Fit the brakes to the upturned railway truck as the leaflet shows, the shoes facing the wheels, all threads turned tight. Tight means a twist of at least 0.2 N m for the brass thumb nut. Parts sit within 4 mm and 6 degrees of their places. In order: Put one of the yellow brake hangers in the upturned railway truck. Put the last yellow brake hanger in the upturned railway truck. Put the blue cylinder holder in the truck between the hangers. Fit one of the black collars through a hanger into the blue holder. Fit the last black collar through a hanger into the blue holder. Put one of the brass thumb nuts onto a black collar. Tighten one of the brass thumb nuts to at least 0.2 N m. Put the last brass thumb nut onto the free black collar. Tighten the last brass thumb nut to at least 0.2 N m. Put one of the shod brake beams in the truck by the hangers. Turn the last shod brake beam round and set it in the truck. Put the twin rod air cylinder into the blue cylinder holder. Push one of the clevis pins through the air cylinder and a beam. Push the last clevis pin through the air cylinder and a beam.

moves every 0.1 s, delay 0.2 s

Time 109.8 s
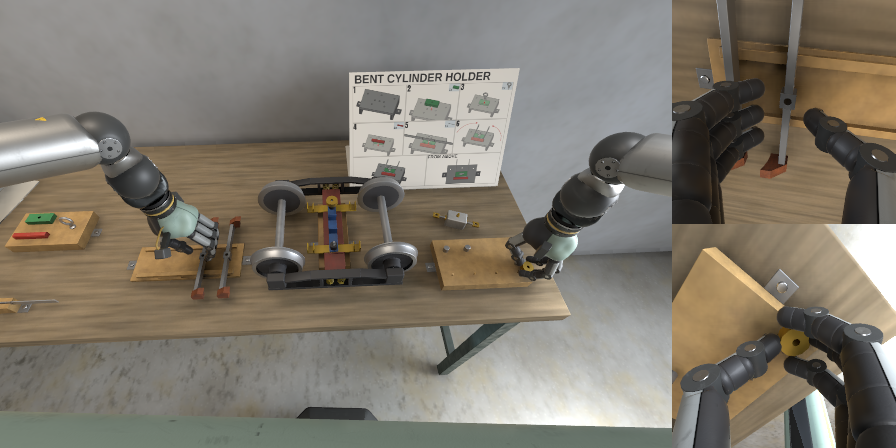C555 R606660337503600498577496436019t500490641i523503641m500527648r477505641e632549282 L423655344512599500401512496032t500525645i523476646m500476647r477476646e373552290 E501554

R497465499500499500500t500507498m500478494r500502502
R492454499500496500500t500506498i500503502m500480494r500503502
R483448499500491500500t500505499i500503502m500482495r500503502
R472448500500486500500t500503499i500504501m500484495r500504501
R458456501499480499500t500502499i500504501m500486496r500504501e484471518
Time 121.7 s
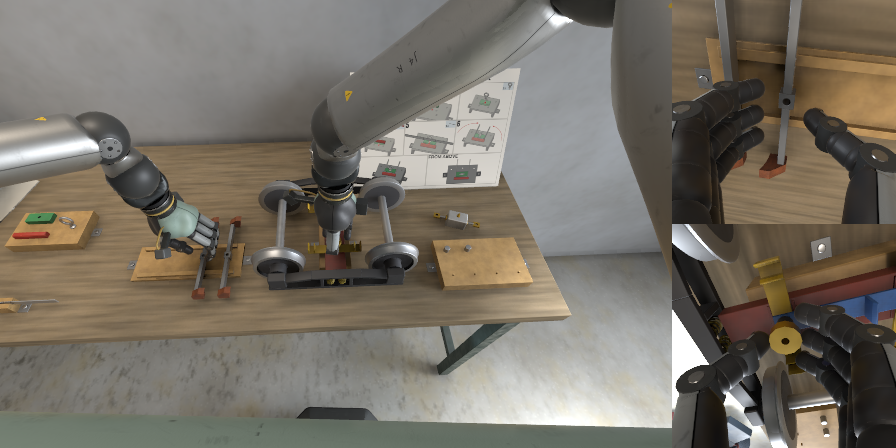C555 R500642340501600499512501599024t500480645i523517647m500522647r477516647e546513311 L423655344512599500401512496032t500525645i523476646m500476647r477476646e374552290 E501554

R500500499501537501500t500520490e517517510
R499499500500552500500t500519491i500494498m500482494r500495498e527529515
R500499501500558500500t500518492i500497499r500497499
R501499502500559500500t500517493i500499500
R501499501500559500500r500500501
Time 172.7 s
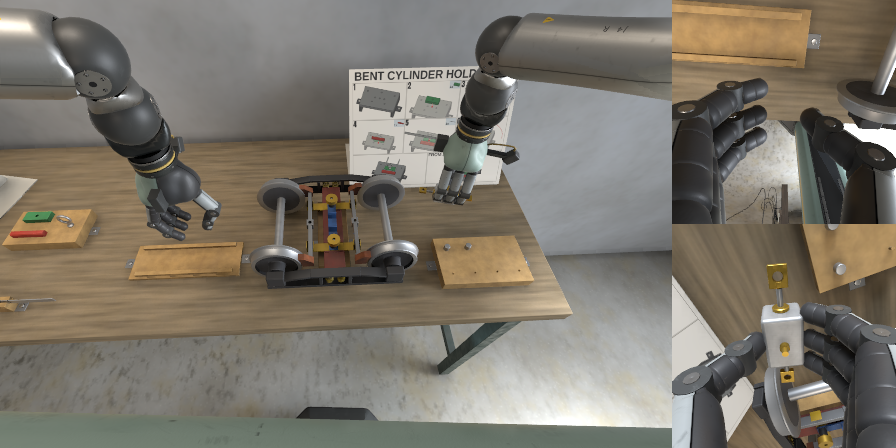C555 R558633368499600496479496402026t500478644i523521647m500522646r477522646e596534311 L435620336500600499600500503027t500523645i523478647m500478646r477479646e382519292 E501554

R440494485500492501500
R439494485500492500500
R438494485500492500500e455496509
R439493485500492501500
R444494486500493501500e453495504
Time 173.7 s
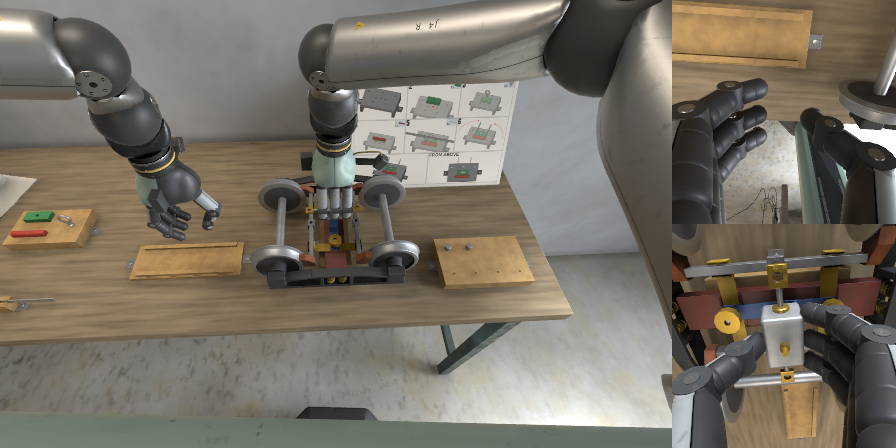C555 R499630354500600496506496400026t500478644i523521647m500522646r477522646e557531319 L435621336500600499600500503027t500523645i523478647m500478646r477479646e383519292 E501554

hold
hold
R500499498
R501501499
R503503500499501499500
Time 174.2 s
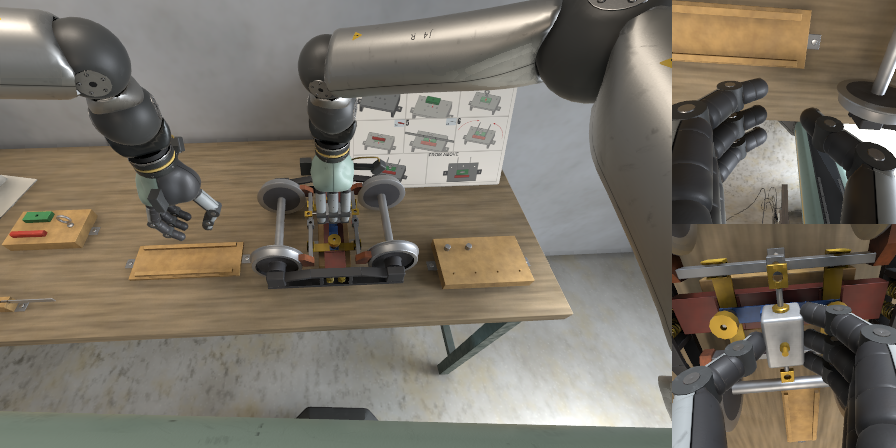C555 R498632354500600496506496400026t500478644i523521647m500522646r477522646e557532319 L435621335500600499600500503027t500523645i523478647m500478646r477479646e382519292 E501554

R504505500
R502505500
R501504499
R501504498
R501504498
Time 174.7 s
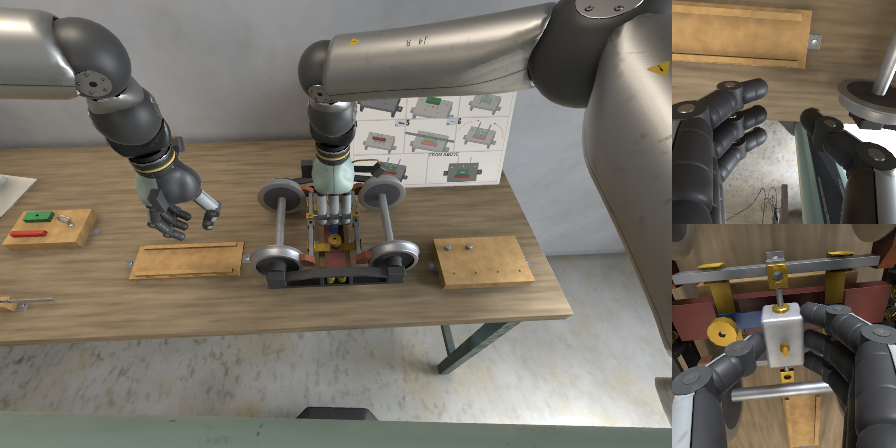C555 R499635354501600495505494400026t500478644i523521647m500522646r477522646e556534319 L435621335500600499600500503027t500523645i523478647m500478646r477479646e383519292 E501554

R501504499
R501505499
R502505499
R502504499
R501503499
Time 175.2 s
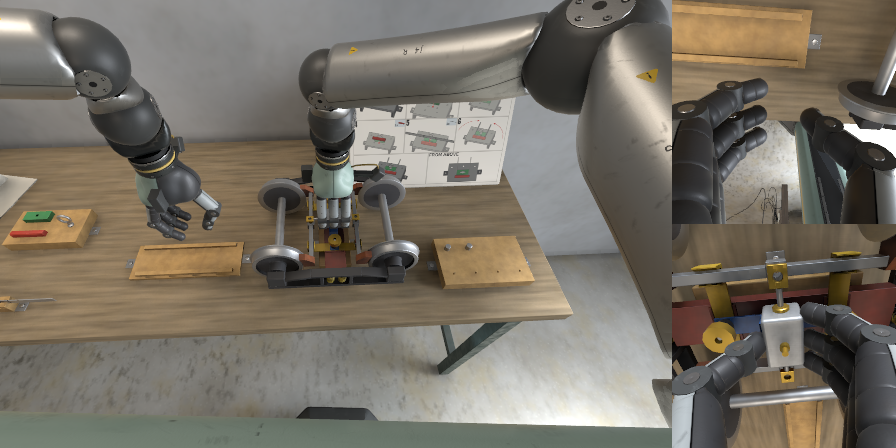C555 R499638354501600495505494400026t500478644i523521647m500522646r477522646e556536320 L435621335500600499600500503027t500523645i523478647m500478646r477479646e383519292 E501554

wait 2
R501500498t500519493i500489497m500488496r500489497
Rt500509498i500495499m500495499r500495499
Rt500499500i500501500m500501500r500501500
hold
R501500499
Rt500499500i500501500m500501500r500501500
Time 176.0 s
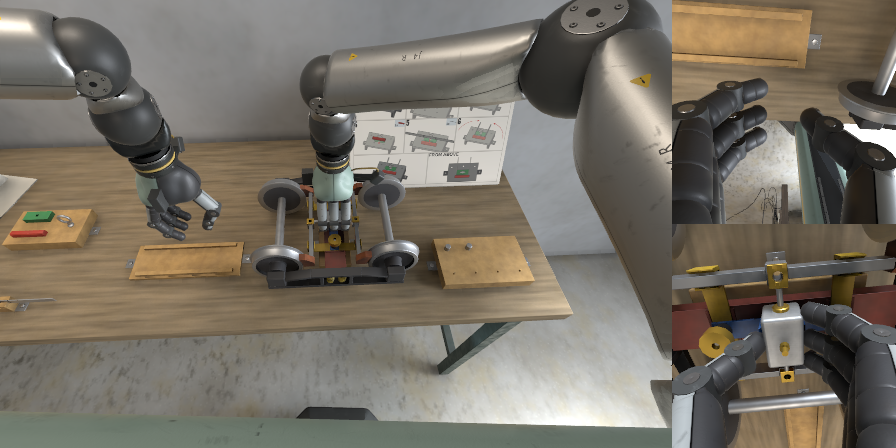C555 R499640354501600495505495400029t500476645i523523647m500523647r477523647e555537320 L435621336500600499600500503027t500523645i523478647m500478646r477479646e383519292 E501554

Rt500498500i500502500m500502500r500502500
Rt500495500i500505500m500505500r500505500
Rt500494500m500504500r500504500
Rt500494500i500503500
hold
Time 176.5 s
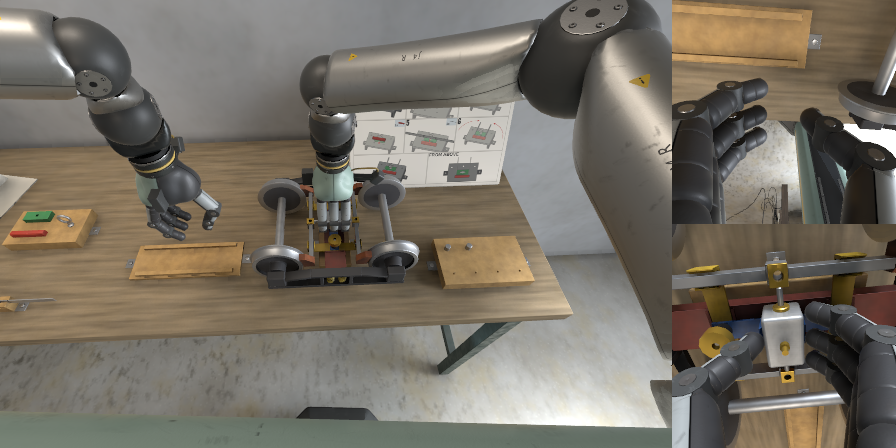C555 R499640354501600495505495400036t500473645i523526647m500526647r477527647e555537320 L435621336500600499600500503027t500523645i523478647m500478646r477479646e383519292 E501554

R501493499t500499501
R502485499i500498500m500499500r500499500
R509478498500499500500t500504500i500495500m500495500r500495500
R520475496500496500500t500505500i500494500m500494500
R536481494500492500500t500506500i500495500m500494500r500495500
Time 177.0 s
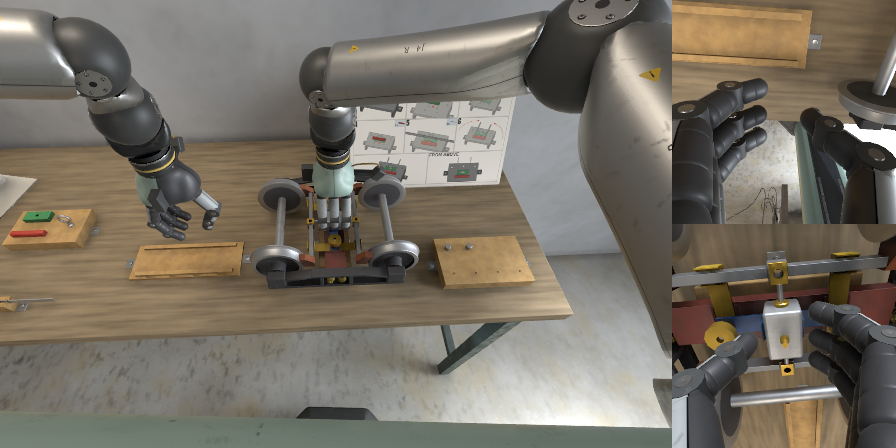C555 R500635354501600495506495400039t500470645i523526647m500527647r477527647e557534319 L435621335500600499600500503027t500523645i523478647m500478646r477479646e383519292 E501554

R551492493500489500500t500505500r500496500
R558499493500487501500t500504499i500497499m500497499
R558500493500487501500t500501500i500499500m500499500r500499500e545492489
R558500492500487500500t500501500m500501500e542490486
R558499492500487500500t500501500m500501500
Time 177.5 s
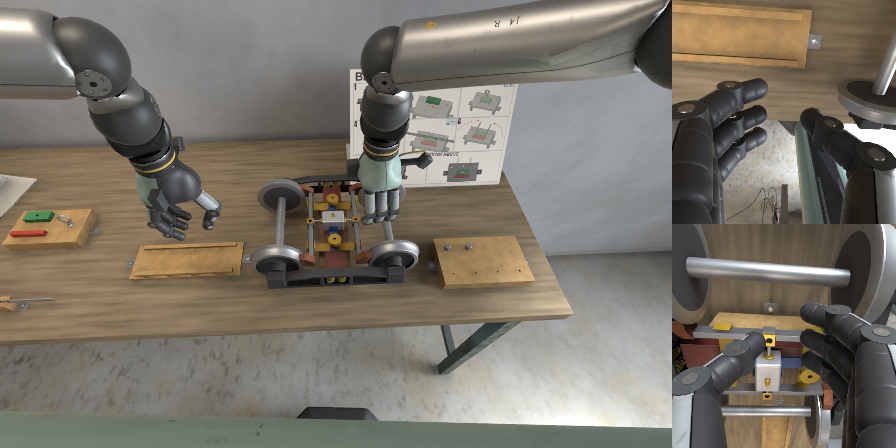C555 R522630352501600495524495403027t500476645i523521647m500521646r477521647e575528317 L435621336500600499600500503027t500523645i523478647m500478646r477479646e383519292 E501554

R558501493500487500500
R557503493501487500500t500501500
R553514493501488500500e536511484
R546527495500490500500e531525489
R532537496500493500500e521534496
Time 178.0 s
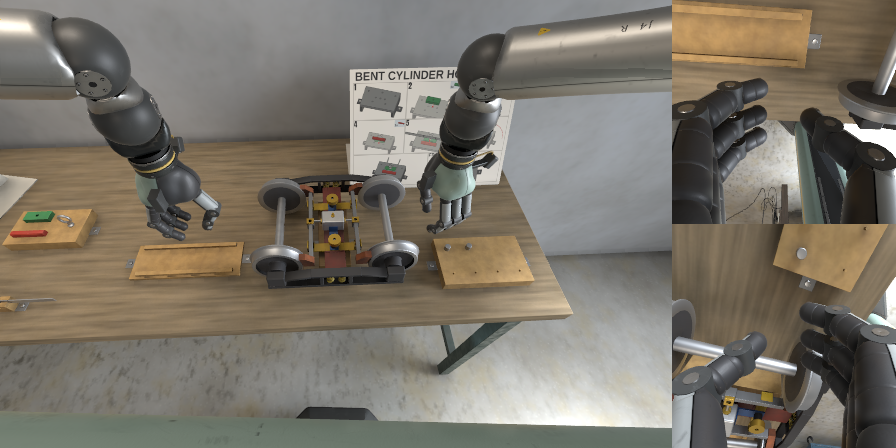C555 R553631349502600497547496412027t500477645i523521647m500521647r477521647e599525307 L435621336500600499600500503027t500523645i523478647m500478646r477479646e382520292 E501554

R517539498e508530502
R506533499e498522506
R501522499e495514506
R499511498e498509503
R499503498501499500500
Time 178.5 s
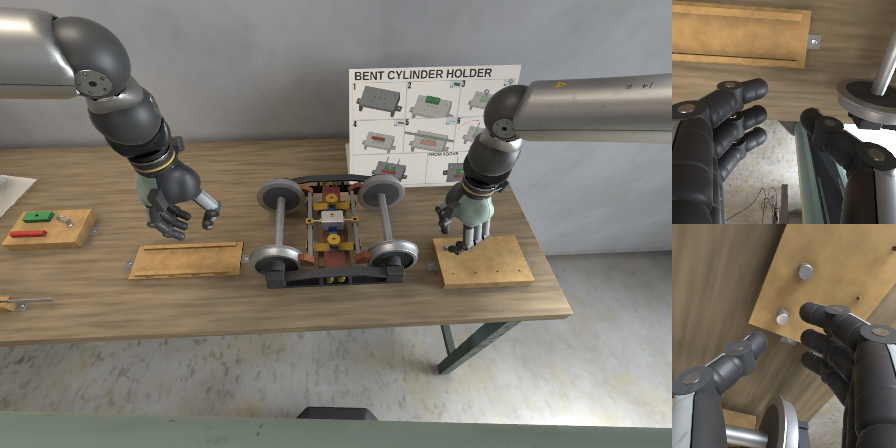C555 R565650348502600496554496416027t500477645i523521647m500521647r477521647e609538305 L435620336500600499600500503027t500523645i523478647m500478646r477479646e382519292 E501554

hold
R500499500500500500500
hold
hold
R501504499
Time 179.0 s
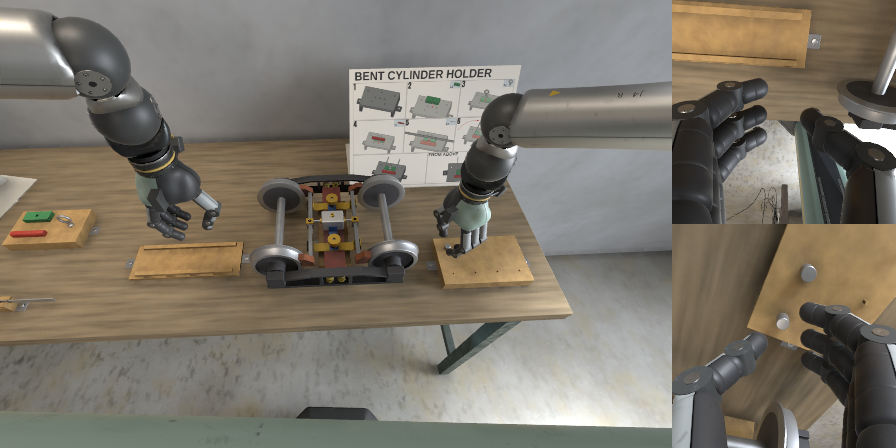C554 R565652348502600497554496416027t500477645i523521647m500521647r477521647e608540305 L435620336500600499600500503027t500523645i523478647m500478646r477479646e382519292 E501554

R501511500i500499500r500499500
R501515501t500504500i500495500m500496500r500496500
R501515500t500505500i500494500m500495500r500495500
R501510500i500494500m500495500r500495500
R500503499500500499500t500505500i500494500m500495500r500495500
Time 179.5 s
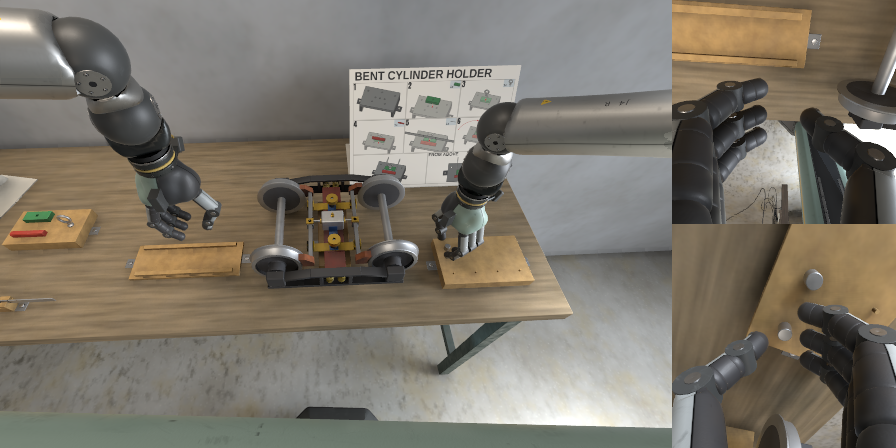C555 R565657349502600496554496416023t500479645i523519647m500520647r477519647e607543306 L435620336500600499600500503027t500523645i523478647m500478646r477479646e382519292 E501554

Rt500505500i500494500m500495500r500495500
R500500498i500494500m500495500r500495500
Rt500505500i500494500m500495500r500495500
Rt500505500i500494500m500499500r500495500
Rt500499500i500495500r500495500
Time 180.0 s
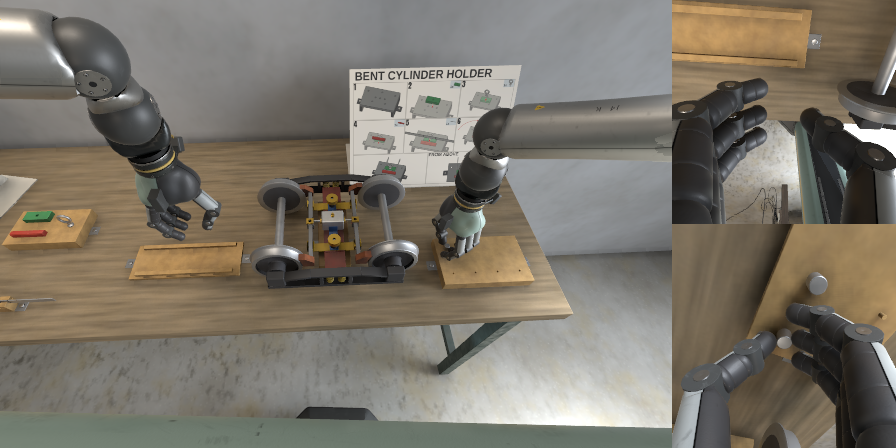C555 R565658349503600496554495416011t500485645i523510647m500513647r477512647e607544307 L435620336500600499600500503027t500523645i523478647m500478646r477479646e382519292 E501554

Rt500499500r500494500
Rt500504499i500498499m500496499r500499499
Rt500508497i500497498m500494498r500498498
Rt500512495i500496497m500492497r500498497
hold
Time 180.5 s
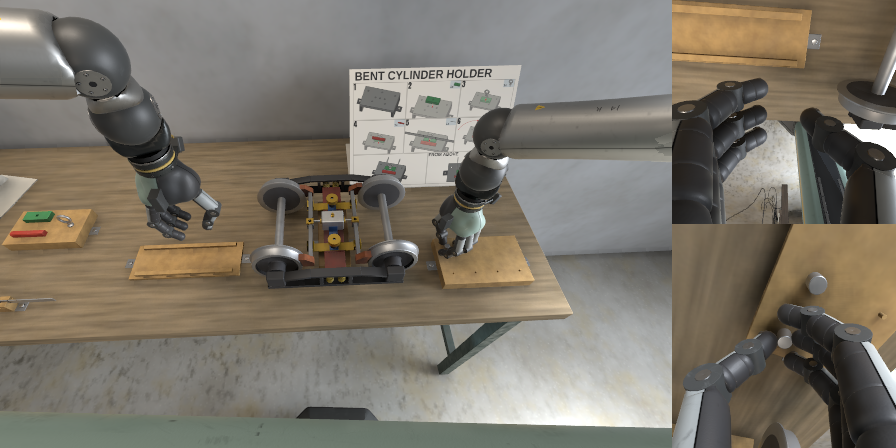C555 R565658349503600496554496416010t500486645i523504647m500514647r477506646e607544307 L435620336500600499600500503027t500523645i523478647m500478646r477479646e382519292 E501554

Rt500509497m500491497
Rt500507498i500499500r500500501
Rt500503499i500501501m500491497r500502501
hold
Rt500501499i500502501m500492497r500502501
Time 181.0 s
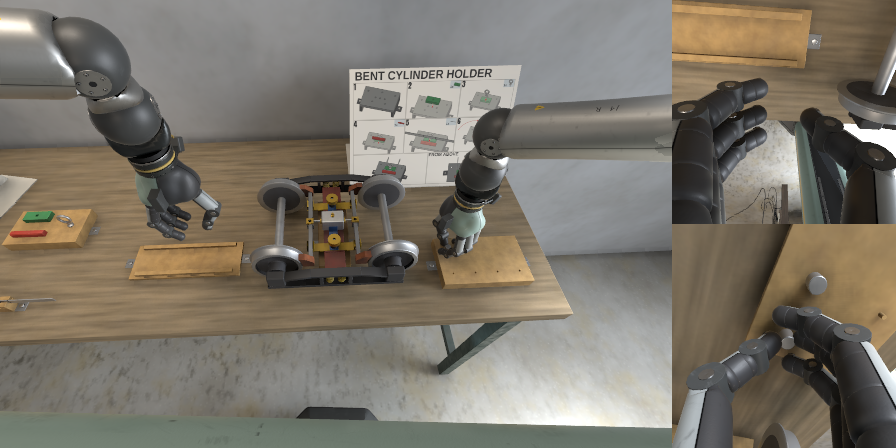C555 R565659348503600496554495416008t500489644i523501644m500515647r477504644e607544307 L435620336500600499600500503027t500523645i523478647m500478646r477479646e382519292 E501554

Rt500502499m500493498
R500494499
R500486499
R499474500
R497464500
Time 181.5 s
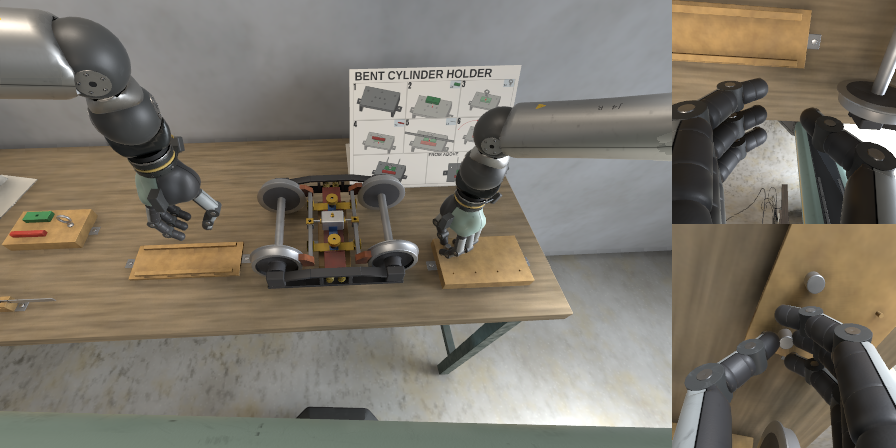C555 R565657348503600496554495416009t500487644i523503645m500514647r477506646e607544307 L435620336500600499600500503027t500523645i523478647m500478646r477479646e382519292 E501554

R485461501499500500500
R469464503498499499500
R455472506497498499500e462485519
R447481507497497498500e453489522
R444486507498497498500e450494521
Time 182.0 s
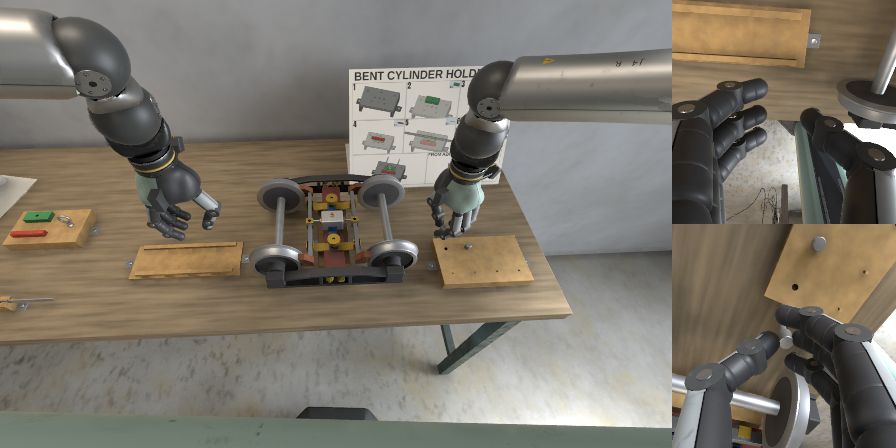C554 R553638350503600494555493417009t500487644i523503645m500514647r477506646e599533310 L435620336500600499600500503027t500523645i523478647m500478646r477479646e382519292 E501554

R444486506498497498500e447498519
R445486506498497499500e444496515
R447486506498497499500e440491510
R451488506498497499500e441492506
R459492506499498499500e449498503
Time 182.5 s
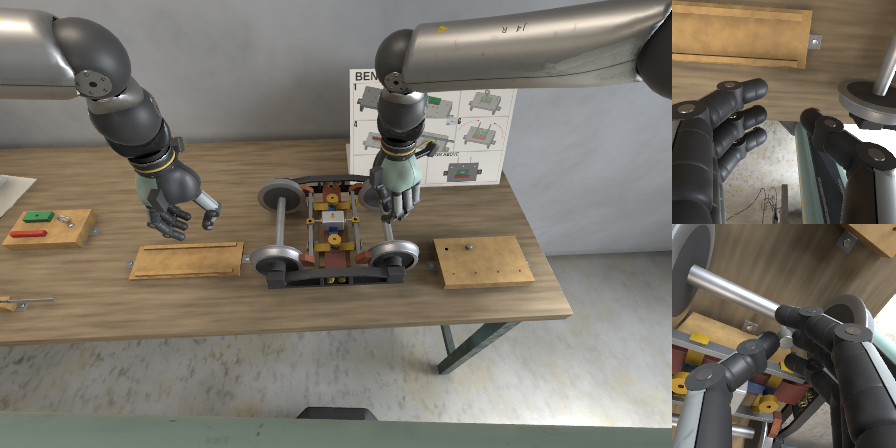C555 R526632354507599491559488420009t500487644i523503645m500514647r477506646e578531317 L435621335500600499600500503027t500523645i523478647m500478646r477479646e382519292 E501554

R474500504
R491509501500500500500
R501510499
hold
R502500498
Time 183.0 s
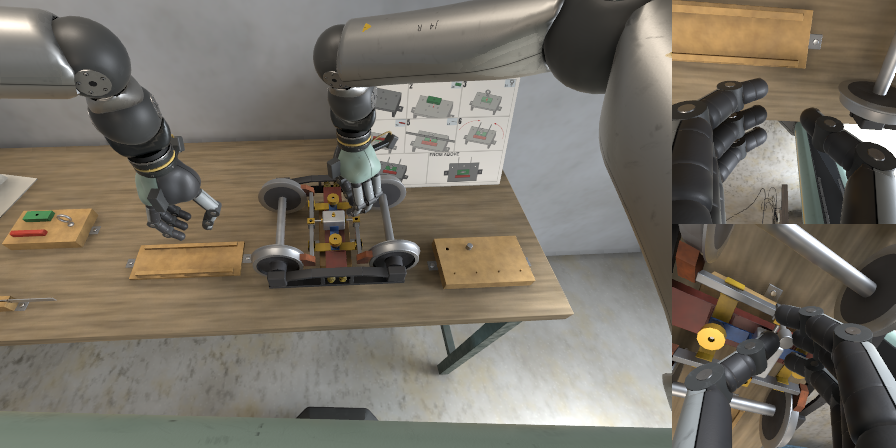C555 R511631356509599488561486422009t500487644i523503645m500514647r477506646e558530319 L435620336500600499600500503027t500523645i523478647m500478646r477479646e383519292 E501554

hold
hold
R500501498501500500500
R501503497503500500500
R501504496503500500500
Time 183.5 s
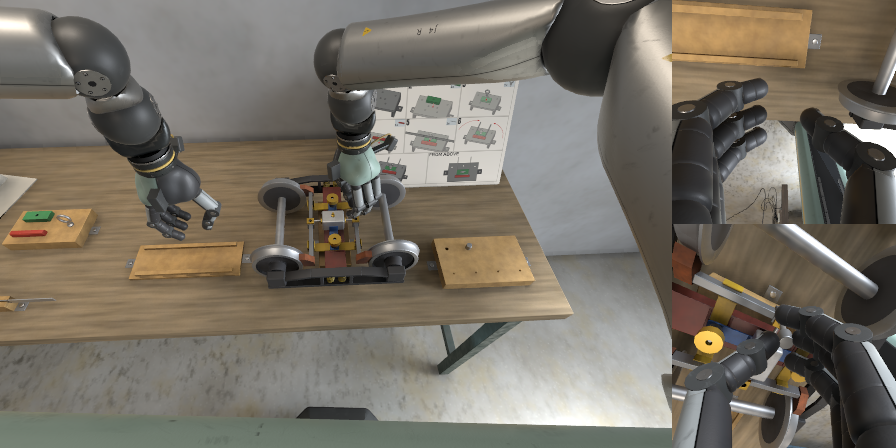C555 R511632356509599489561486422009t500487644i523503645m500514647r477506646e557530319 L435620335500600499600500503027t500523645i523478647m500478646r477479646e383519292 E501554

R501504497
R501505498
R501505499
R501505499
R501505499
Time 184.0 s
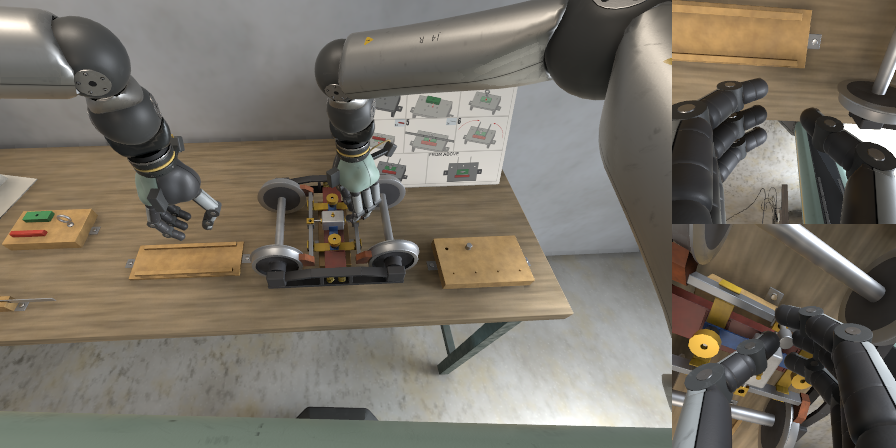C555 R511635355509599492561488421009t500487644i523503645m500514647r477506646e558531319 L435620336500600499600500503027t500523645i523478647m500478646r477479646e383519292 E501554

R501505499
R501505499
R501505498
R501504498
R501502499
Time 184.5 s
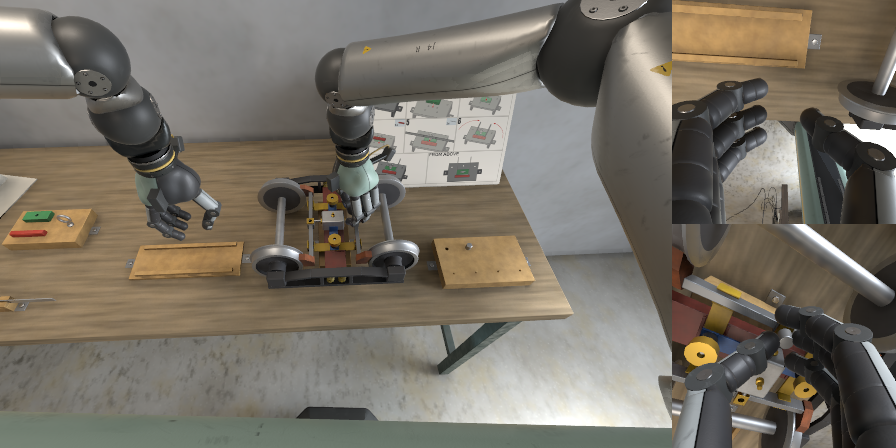C555 R511638355509599492561488421009t500487644i523503645m500514647r477506646e558533319 L435620335500600499600500503027t500523645i523478647m500478646r477479646e383519292 E501554

R501499499m500492497
hold
Rt500504499
hold
hold
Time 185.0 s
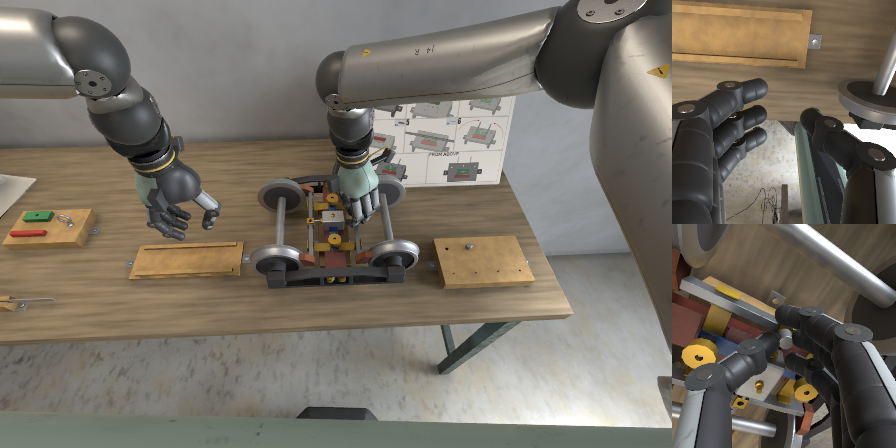C555 R511639355509599492561488421009t500487644i523503645m500514647r477506646e558534320 L435620336500600499600500503027t500523645i523478647m500478646r477479646e383519292 E501554

hold
Rt500503499m500494498
Rt500501500m500498499
Rt500499500m500501500
Ri500501500r500501500
Rt500499500i500502500r500502500
Rt500499500i500502500m500501500
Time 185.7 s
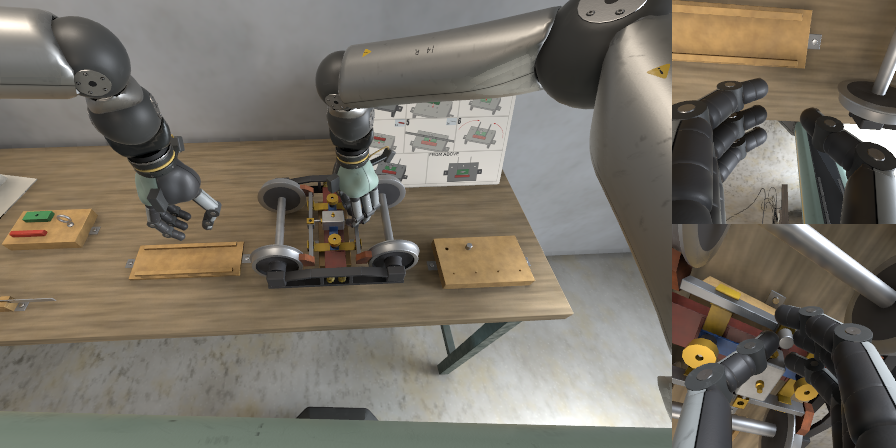C555 R511639355509599492561488421011t500486645i523503645m500515648r477506646e558534320 L435620336500600499600500503027t500523645i523478647m500478646r477479646e383519292 E501554

Rt500497500i500503500m500503500r500503500
Rt500493500i500509501m500506500r500509501
Rt500493500i500513501m500505499r500510501
Rt500495500i500512501m500502499r500508501
Rt500498500m500499499r500505500
Rm500499500
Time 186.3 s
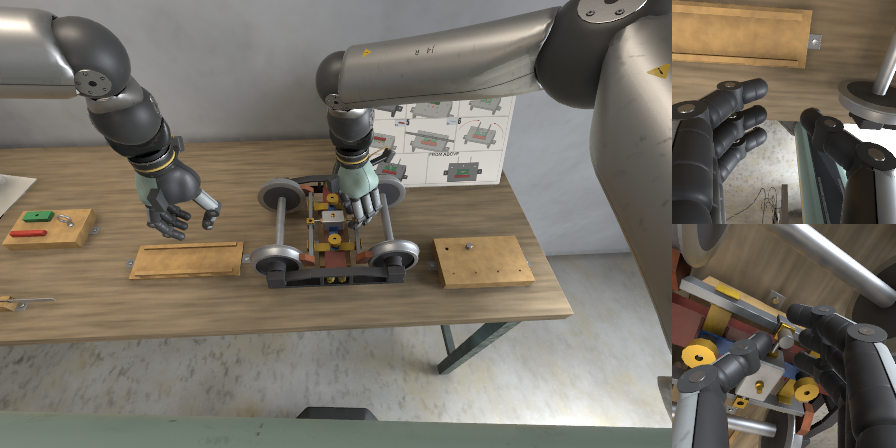C555 R511639355509599492561488421022t500480645i523513646m500520647r477516646e558534320 L435620335500600499600500503027t500523645i523478647m500478646r477479646e383519292 E501554

R501498498
R501490498
R504482499500501500500t500499500i500502500m500501500r500502500
R519484497500508500500t500498500
R537491495501517501500i500502500
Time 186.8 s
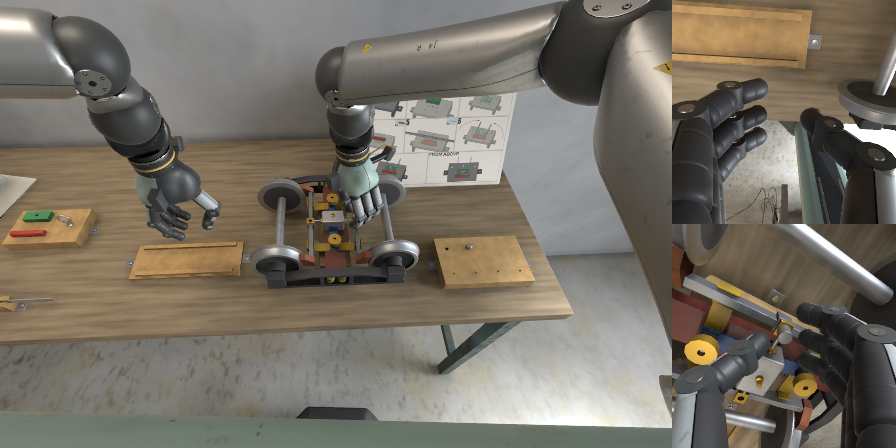C555 R511636355509599492561488421023t500479645i523519647m500519647r477519646e558533319 L435620335500600499600500503027t500523645i523478647m500478646r477479646e383519292 E501554

R552497494501524502500m500501500
R562501493501528502500
R563503492501530501500
R563503492501530501500e556505481
R562503492501530501500
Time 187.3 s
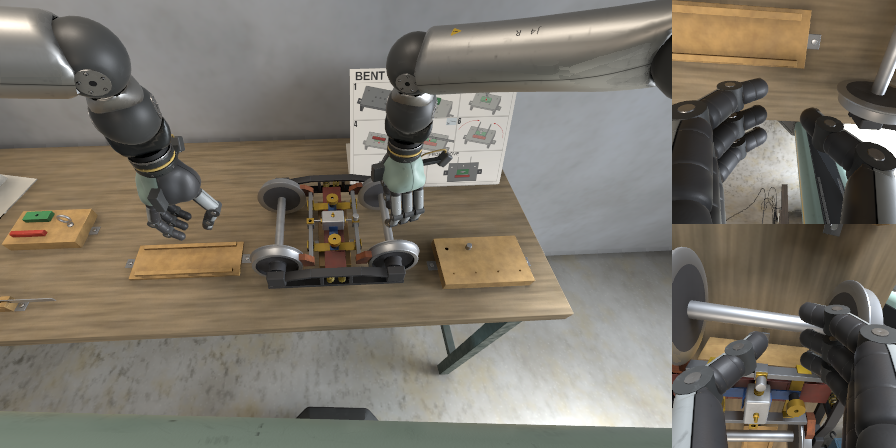C555 R534633353503600492526491404026t500477645i523521647m500521647r477521646e581532316 L435620335500600499600500503027t500523645i523478647m500478646r477479646e382519292 E501554

R562504492502530500500
R561507492502530500500
R559511493502528500500
R545523495501521500500
R527535496500513500500e510517494
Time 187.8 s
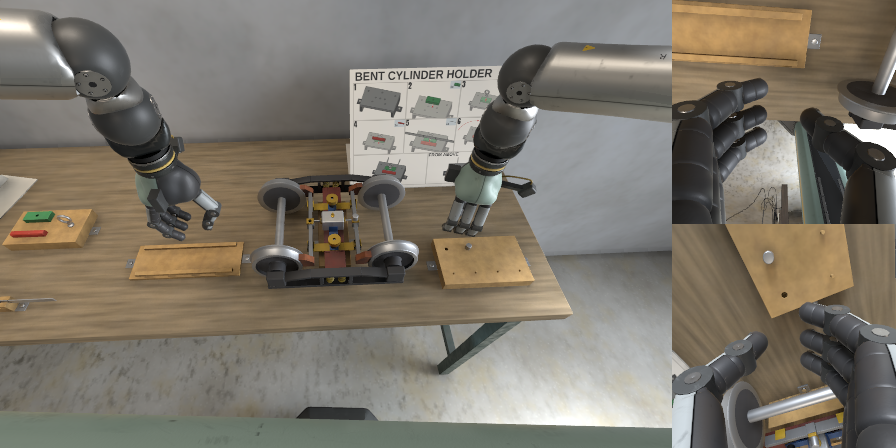C555 R568637350498600495470495405026t500477645i523521647m500521647r477521646e611536303 L435621336500600499600500503027t500523645i523478647m500478646r477479646e382520292 E501554

R512533498500506499500
R502522500
R499510499501500500500
R500503498
R500499499
